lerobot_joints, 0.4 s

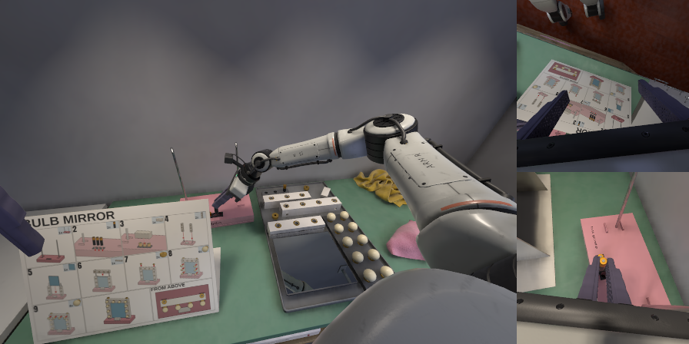R joints 99 52 -121 87 -66 27 -25, 623 -228 113, 48 45 -75, 70 -72 1, 13. L joints 134 34 -105 95 127 -98 59, 413 154 380, 0 0 -100, 0 100 0, 128. Torso joints 398. Base. Head -37 33. Camera 142 -53 567, 67 -51 -55, -60 -80 0
{"right_j1.pos": 99.0, "right_j2.pos": 51.9, "right_j3.pos": -120.9, "right_j4.pos": 86.9, "right_j5.pos": -65.9, "right_j6.pos": 27.1, "right_j7.pos": -24.6, "right_grip.pos": 10, "left_j1.pos": 134.3, "left_j2.pos": 33.9, "left_j3.pos": -105.2, "left_j4.pos": 95.1, "left_j5.pos": 126.8, "left_j6.pos": -97.8, "left_j7.pos": 58.9, "left_grip.pos": 100, "t1.pos": 398.1, "forward.pos": 0.0, "left.pos": 0.0, "turn_left.pos": 0.0, "pan.pos": -37.0, "tilt.pos": 33.0}

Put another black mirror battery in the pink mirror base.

{"right_j1.pos": 97.5, "right_j2.pos": 48.5, "right_j3.pos": -119.6, "right_j4.pos": 82.5, "right_j5.pos": -64.1, "right_j6.pos": 29.1, "right_j7.pos": -25.6, "right_grip.pos": 0, "left_j1.pos": 134.2, "left_j2.pos": 33.9, "left_j3.pos": -105.2, "left_j4.pos": 95.0, "left_j5.pos": 126.8, "left_j6.pos": -97.8, "left_j7.pos": 58.8, "left_grip.pos": 100, "t1.pos": 398.1, "forward.pos": -0.1, "left.pos": 0.0, "turn_left.pos": 0.0, "pan.pos": -36.9, "tilt.pos": 33.1}
